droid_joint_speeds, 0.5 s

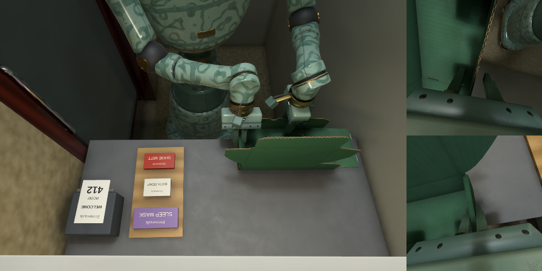R joints 31 -6 -47 81 24 -109 98, 493 -3 890, 49 -14 -86, -28 -96 0, 9. L joints 30 14 -29 92 74 -133 -28, 464 170 892, 5 -2 -100, -96 29 -5, 43. Torso joints 415. Base. Camera 761 -179 1597, -42 10 -90, 28 96 -2

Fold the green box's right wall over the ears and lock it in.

[0.02, 0.03, -0.01, 0.05, 0.06, -0.05, 0.01, 1.00, -0.14, 0.04, 0.30, 0.49, 0.00, 0.12, 0.54, 0.75, -0.001, 0.000, 0.000, 0.000]
